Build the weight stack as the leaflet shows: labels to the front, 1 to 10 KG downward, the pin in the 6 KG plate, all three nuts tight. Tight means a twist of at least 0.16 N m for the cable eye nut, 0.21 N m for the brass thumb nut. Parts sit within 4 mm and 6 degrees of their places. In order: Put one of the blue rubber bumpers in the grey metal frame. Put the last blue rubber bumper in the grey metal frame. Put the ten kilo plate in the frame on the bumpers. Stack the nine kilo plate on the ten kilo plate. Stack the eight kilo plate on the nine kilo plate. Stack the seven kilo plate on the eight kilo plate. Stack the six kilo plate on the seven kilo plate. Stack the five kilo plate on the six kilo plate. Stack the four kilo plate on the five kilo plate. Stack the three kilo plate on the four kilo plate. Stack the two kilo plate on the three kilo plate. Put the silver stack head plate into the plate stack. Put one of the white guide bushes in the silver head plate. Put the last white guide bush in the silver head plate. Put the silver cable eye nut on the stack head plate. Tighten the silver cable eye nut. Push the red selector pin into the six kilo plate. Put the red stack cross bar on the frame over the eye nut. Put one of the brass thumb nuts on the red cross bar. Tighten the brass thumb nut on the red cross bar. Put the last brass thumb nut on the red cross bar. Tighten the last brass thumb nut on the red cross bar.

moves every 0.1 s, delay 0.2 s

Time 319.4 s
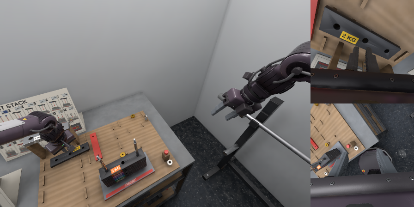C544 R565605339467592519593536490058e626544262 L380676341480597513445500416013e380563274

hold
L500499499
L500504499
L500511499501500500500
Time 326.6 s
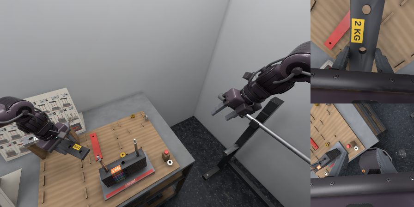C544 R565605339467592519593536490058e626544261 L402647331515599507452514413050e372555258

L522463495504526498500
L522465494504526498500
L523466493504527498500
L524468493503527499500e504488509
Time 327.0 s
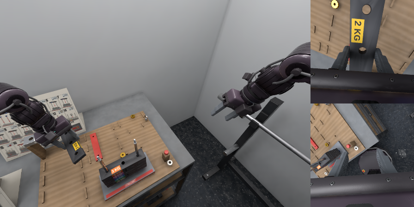C544 R565605339467592519593536490058e626544261 L411633329520598505421520441050e372552257

L526471493503526501500e507480513
L526475493503526503500e509473514
L526477492502526503500e511471515
L527479491502526504500e512474516
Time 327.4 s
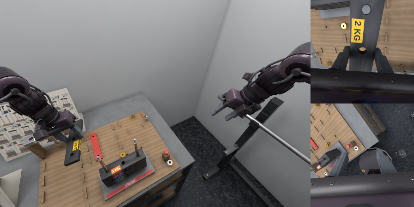C544 R565605339467592519593536490058e626544261 L422621326520598501404520480050e374543260

L528481491503526504500e515474517
L529485491502526503500e516475517
L530487491502526503500e517480519
L531490490502526504500e518484520
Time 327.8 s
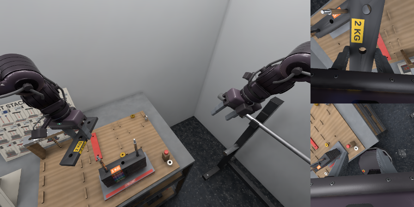C544 R565605339467592519593536490058e625544261 L432614323515599498402515516050e377535264

L533492491503526504500e520485521
L534495491503526503500e523486522
L535497490502527503500e526487524
L536499489502526504500e528488525
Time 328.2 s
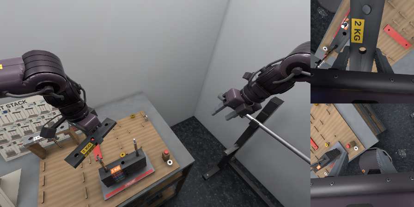C544 R565605339467592519593536490058e625544261 L448612319507600497420507559050e387526274

L535500490502525503500e529490523
L528501491502521503500e526493519
L520499494502515502500e520494513
L510498496501508501500e511496507
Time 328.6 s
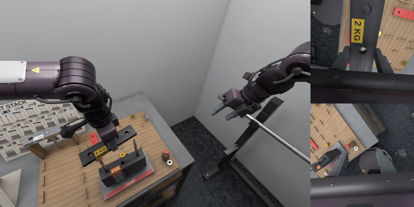C544 R565605339467592519593536490058e625544261 L462613315501600498445502583050e396522282

L501497498500502500500e504499503
Le501499500
hold
hold
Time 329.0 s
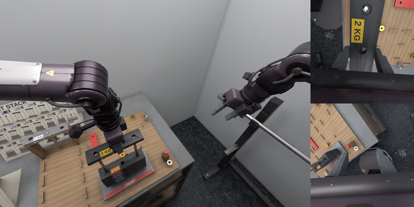C544 R565605339467592519593536490058e625544261 L466614314500600500454500589050e401521286

L500502498
L500508497
L499512497500499501500
L499513498
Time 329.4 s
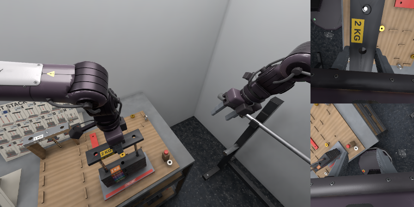C544 R565605339467592519593536490058e625544261 L466616314500600500453500588050e401521286

L499510498500500500500
L499505498
L499505498
L499509498
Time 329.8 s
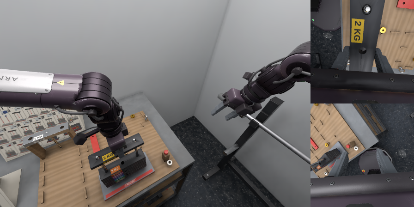C544 R565605339467592519593536490058e625544261 L466622314499600500453500588050e402524288

L499517498
L499525499e507513510
L499533499e508516512
L499537498e509521513
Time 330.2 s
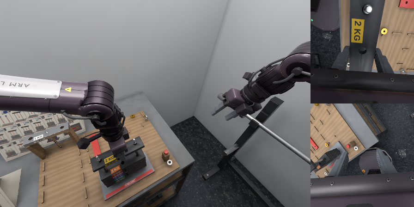C544 R565605339467592519593536490058e625544261 L466631314499600500453500588050e404529291

L499532498e508520511
L499523498e505514507
L499513498e503509504
L499506498e503505503
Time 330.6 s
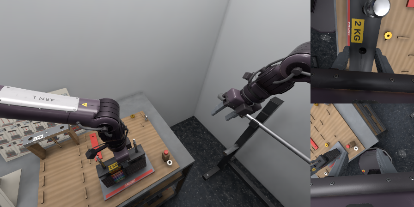C544 R565605339467592519593536490058e625544261 L466646314499600500453500588050e406536295

Le503501502
L499498499
hold
hold
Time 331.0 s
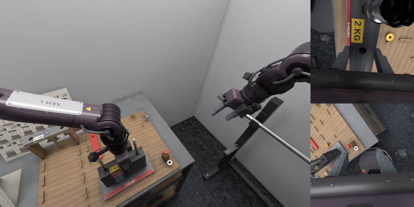C544 R565605339467592519593536490058e625544261 L466650314499600500453500588050e407539297

L499499498500500500510
L499499498500500500508
hold
hold
L499497499
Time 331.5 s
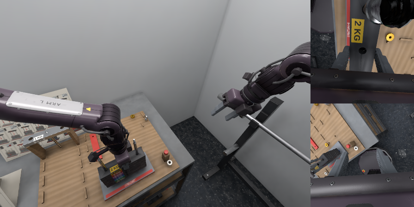C544 R565605339466592519593536490058e625544261 L466650314499600500453500588060e407539297

L499487499
L498476499
L493467500500498500500
L487465502500494500500
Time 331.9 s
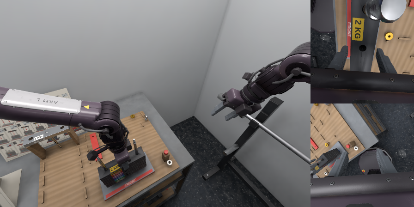C544 R565605339466592519593536490058e625544261 L466644314499600500453500588058e405536295

L481476505501485500500e486488485
L476489507501477500508
L471497509500473500500
L468501510501472501500
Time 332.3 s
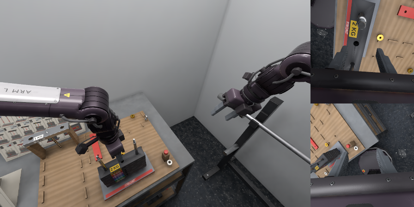C544 R565605339466592519593536490058e625544262 L458633317500600501435499576058e398531289

L467503510501473501500
L468503510501473501500
L468503509501473501500
L467502509501473500500e489504489
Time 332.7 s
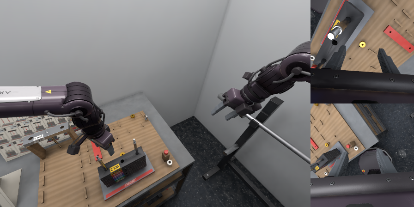C544 R565605339467592519593536490058e625544262 L446634321499600501411498546066e392533284

L467502510501473500500
L468502510501473501500
L468503510501473501500
L467503510501473501500
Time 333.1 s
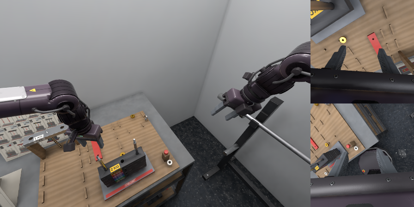C544 R565605339467592519593536490058e625544262 L432636326498600501400497505066e386536278

L467502509501473501500
L468502509502473500500
L469502510501473500500
L469502510500473500500
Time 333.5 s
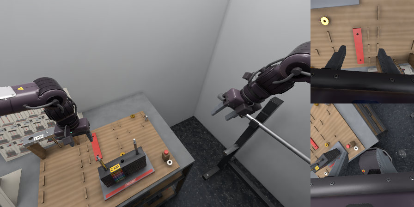C544 R565605339467592519593536490058e625544261 L416637332496600502409497459066e381540273

L468502510501473500500e499502499
L468502509501473499500
L469502509501473499500
L469502510500473500500
